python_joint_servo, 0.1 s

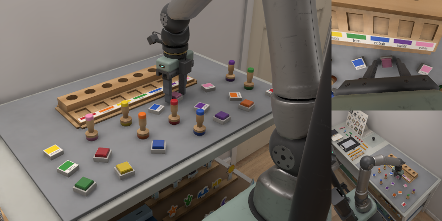R joints 1 12 -4 118 1 50 -17, 453 -35 889, 0 -1 -100, 20 -98 1, 54. Torso joints 401. Camera -229 556 1371, 67 -54 -51, -64 -77 -1
arm.servo_j([0.024, 0.205, -0.064, 2.067, 0.010, 0.867, -0.290])
arm.gripper.move(0.054)
torso.move(0.401)

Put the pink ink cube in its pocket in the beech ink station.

arm.servo_j([0.023, 0.207, -0.065, 2.068, 0.011, 0.864, -0.281])
arm.gripper.move(0.022)
